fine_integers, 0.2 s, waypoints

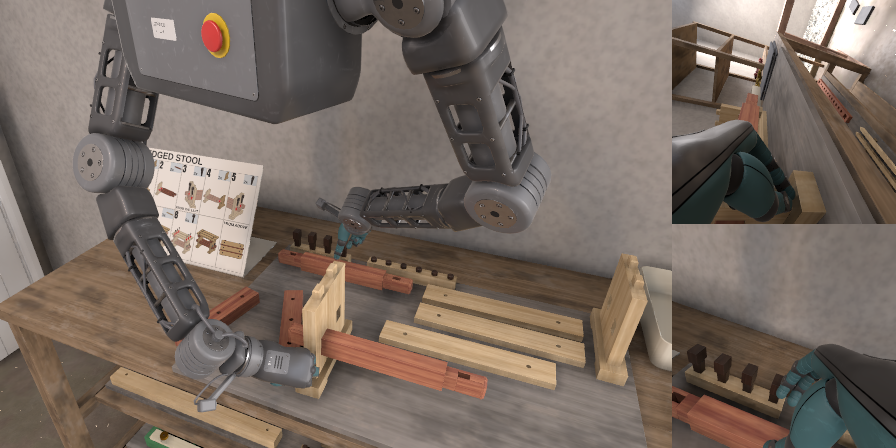R 335 85 105, -9 33 -94, 96 27 0, 46, tips 15 16 124, 24 77 125, 6 77 125, -10 40 66. L -3 -97 59, 61 17 -77, -41 91 -12, 0, tips 10 -41 124, 17 -47 124, 6 -45 63, -10 -43 56. Base. Camera -436 -517 721, 68 55 -49, 63 -78 0
33459,8482,10493,-17183,-22766,-3034,4561,1497,1633,12421,2361,7693,12499,620,7696,12502,-993,4010,6576,-305,-9663,5893,-5637,23855,339,0,984,-4088,12383,1729,-4722,12432,636,-4539,6261,-1001,-4294,5609,0,0,0

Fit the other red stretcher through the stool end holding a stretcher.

33293,8172,6545,-17158,-22750,-3010,4692,1502,1554,12424,2362,7779,12502,615,7761,12501,-994,4009,6540,-304,-9449,5450,-5650,23906,420,69,1616,-5562,11881,2030,-3434,11861,637,-4546,6258,-1001,-4310,5654,-11,-52,6
